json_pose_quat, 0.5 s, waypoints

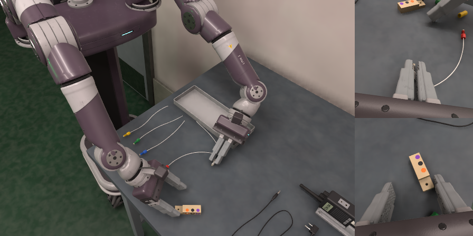R 673 -76 21, 52 48 -71, 67 -74 0, 66. L 631 91 19, 25 -74 -62, -95 -32 -1, 8. Camera 930 -256 720, -53 37 -76, 56 83 1
{"right": {"position": [0.673, -0.076, 0.021], "rotation": [0.139, -0.862, -0.332, -0.357], "gripper": 0.066}, "left": {"position": [0.631, 0.091, 0.019], "rotation": [0.252, 0.730, -0.526, 0.356], "gripper": 0.008}}

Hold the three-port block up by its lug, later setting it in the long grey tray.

{"right": {"position": [0.681, -0.080, 0.021], "rotation": [0.153, -0.846, -0.371, -0.351]}, "left": {"gripper": 0.000}}
